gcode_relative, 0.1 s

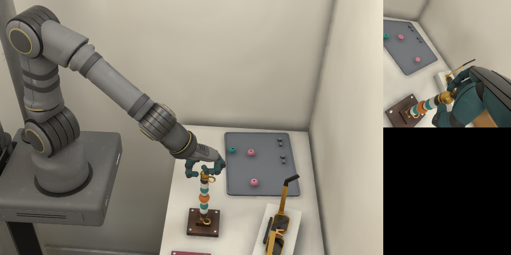R 427 -65 996, -2 0 -100, 97 23 -2, 15, tips 14 20 90, 14 59 91, 5 36 62. Base. Camera 455 -868 1824, -6 76 -65, 100 7 0

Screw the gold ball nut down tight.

G91 G1 X-0.5 Y0.8 Z-0.2 A-0.3 B0.1 C11.4 S15.3
